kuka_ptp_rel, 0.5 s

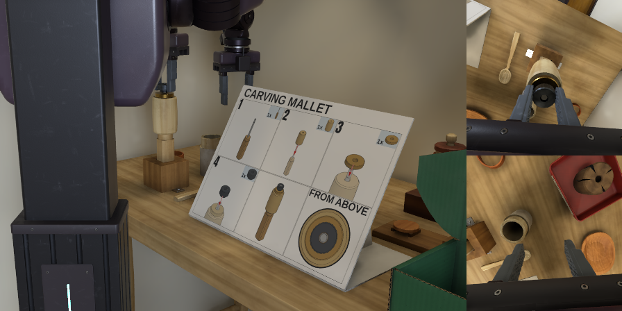R joints 124 48 -133 103 -69 18 -65, 487 -284 192, 0 0 -100, 41 -91 0, 56. L joints 141 -13 -121 101 -37 41 -4, 366 -113 245, 0 0 -100, 55 83 0, 30. Torso joints 754. Base. Camera -1010 -226 470, 96 -3 -27, -3 -100 1

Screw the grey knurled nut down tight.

R: PTP_REL {A1 0.02, A2 0.04, A3 0.00, A4 0.06, A5 0.00, A6 -0.03, A7 0.02}
L: PTP_REL {A1 0.26, A2 -0.24, A3 -0.22, A4 -0.01, A5 0.42, A6 0.09, A7 -57.77}
L: GRIP(19.9)
